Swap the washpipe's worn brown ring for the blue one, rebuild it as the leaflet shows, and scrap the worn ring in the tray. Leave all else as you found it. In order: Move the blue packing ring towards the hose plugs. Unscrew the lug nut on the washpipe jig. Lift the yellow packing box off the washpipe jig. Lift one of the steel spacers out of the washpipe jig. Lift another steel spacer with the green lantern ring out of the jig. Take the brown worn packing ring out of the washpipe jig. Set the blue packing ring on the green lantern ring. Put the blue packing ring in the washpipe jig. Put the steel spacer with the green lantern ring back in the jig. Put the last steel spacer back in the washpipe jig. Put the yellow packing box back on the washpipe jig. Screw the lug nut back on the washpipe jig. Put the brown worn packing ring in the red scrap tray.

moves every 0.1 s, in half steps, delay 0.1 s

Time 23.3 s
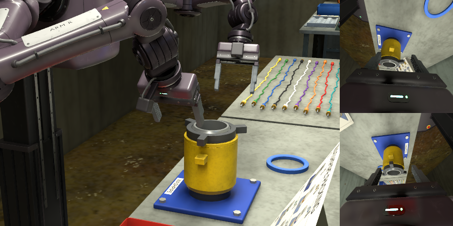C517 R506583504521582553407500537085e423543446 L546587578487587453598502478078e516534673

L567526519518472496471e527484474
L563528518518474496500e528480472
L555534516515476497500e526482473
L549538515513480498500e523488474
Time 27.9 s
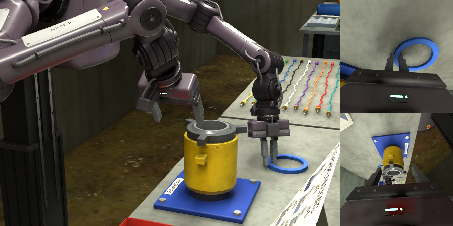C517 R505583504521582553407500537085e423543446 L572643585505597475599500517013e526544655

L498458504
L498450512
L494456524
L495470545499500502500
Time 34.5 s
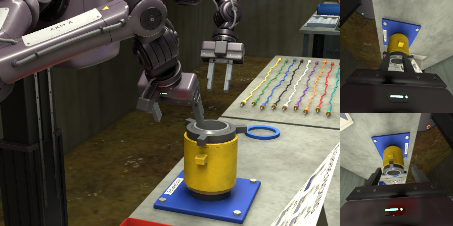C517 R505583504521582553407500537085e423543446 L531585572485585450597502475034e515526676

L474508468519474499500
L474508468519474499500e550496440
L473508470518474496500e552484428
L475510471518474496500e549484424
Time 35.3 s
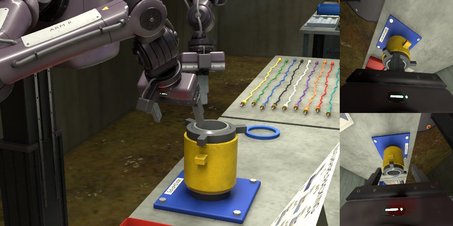C517 R505583504521582553407500537085e423543446 L521591559503596472599501512000e533523650

L494540499503496499500e507496483
L497538501e503506490
L499528502e501506498
L498516504e499508502
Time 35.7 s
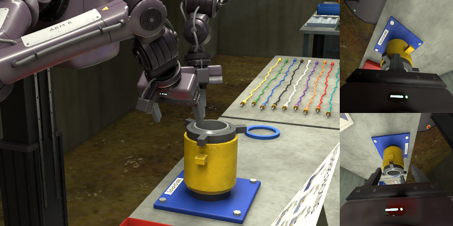C517 R505583504521582553407500537085e423543446 L520599557504597475599500516000e535522645

Le499506502
hold
hold
hold
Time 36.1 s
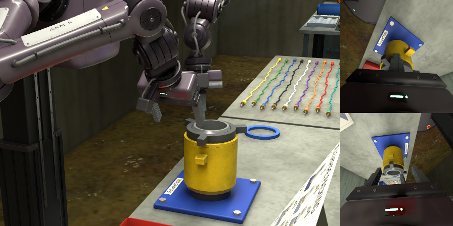C517 R505583504521582553407500537085e423543446 L520601558504597475599500516000e535523645

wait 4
L471498491
L442498474e516498448
L431498446e524482408
L436498421e521480382
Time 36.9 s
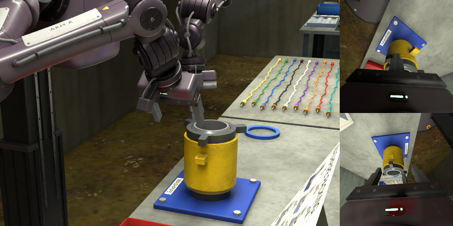C517 R506583504521582553407500537085e423543446 L515601555504597475599500516000e537523640

L458496403
L484498397e500486389
L518498401e495474411
L549496413e492482437
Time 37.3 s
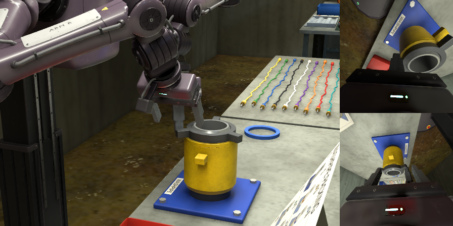C517 R505583504521582553407500537085e423543446 L506601535504597475599500516000e539519614

L573496435e494494468
L591496456
L602496486
L603496516
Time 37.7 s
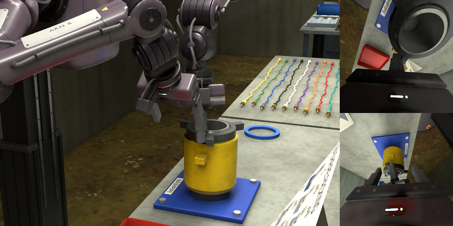C517 R505583504521582553407500537085e423543446 L521601519504597475599500516000e538517605

L596498546
L578498571
L552498591
L527498603
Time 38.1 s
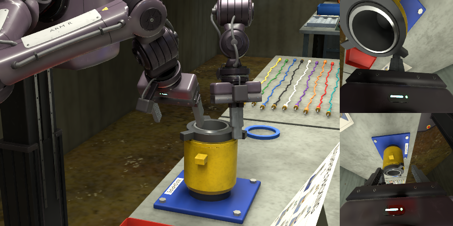C517 R505583504521582553407500537085e423543446 L541600527504597475599500516000e539516617

L496498606
L466500602
L436500586e481498578
L415500566e485500553
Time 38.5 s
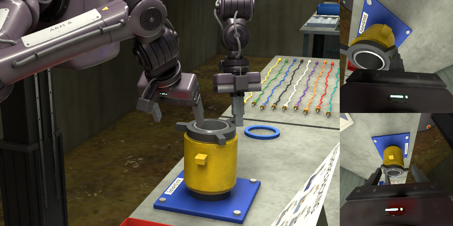C517 R505583504521582553407500537085e423543446 L542600549504597474599500516000e537517639

L402498536e494502520
L397498507e505494482
L400498474e517494441
L407498449e524500404
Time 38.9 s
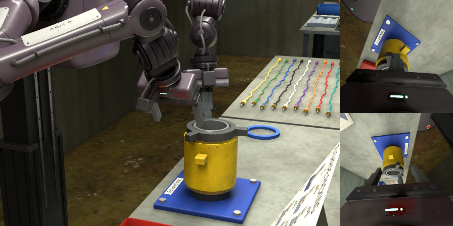C517 R505583504521582553407500537085e423543446 L522600558505597474599500516000e536516645

L427498423e520502381
L451500409e510504379
L484498399e501502392
L512498400e493500410
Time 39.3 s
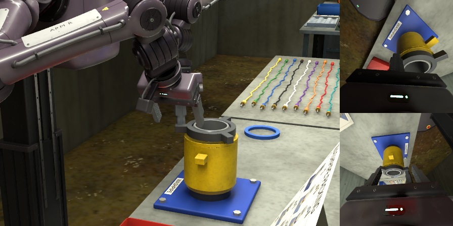C517 R505583504521582553407500537085e423543446 L506600542505597475599499516000e539516621

L542498411e492496439
L568496427
L589494452
L600496478
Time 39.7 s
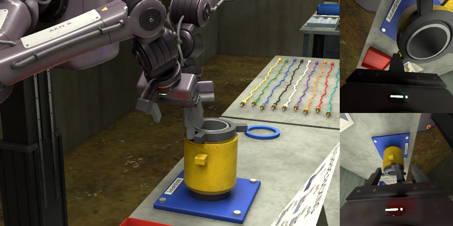C517 R505583504521582553407500537085e423544446 L514600522504597475599500516000e538515606

L603498511
L598498538
L583498566
L561498586
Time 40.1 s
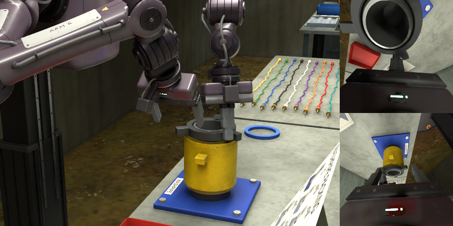C517 R505583504521582553407500537085e423543446 L536600522504597475599500516000e539515612

L531498600
L502498607
L471498602
L443498590
